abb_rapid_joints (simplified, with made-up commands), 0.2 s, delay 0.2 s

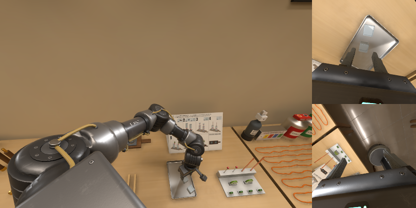R joints 115 49 -123 104 -73 12 21, 504 -395 383, 0 0 -100, -86 -50 0, 110. L joints 68 14 -110 80 -61 -17 -137, 473 130 79, 0 0 -100, -92 38 0, 50. Torso joints 925. Base. Head 41 37. Camera 116 57 855, 60 53 -60, 66 -75 0
T_ROB_R: MoveAbsJ [114.6,49.3,-122.6,103.7,-73.5,12.1,21.4], v10, fine, tool0;
T_ROB_R: g_MoveTo 110.0;
T_ROB_L: MoveAbsJ [67.7,14.3,-110.1,80.2,-61.0,-16.8,-137.1], v10, fine, tool0;
T_ROB_L: g_MoveTo 49.9;
Set_torso [925.0];
Set_base [0.0,0.0,0.0];
Set_head [41.5,36.8];

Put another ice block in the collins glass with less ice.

T_ROB_L: MoveAbsJ [64.3,12.3,-111.6,73.0,-57.0,-16.2,-141.2], v150, fine, tool0;
Set_base [0.0,0.1,0.0];
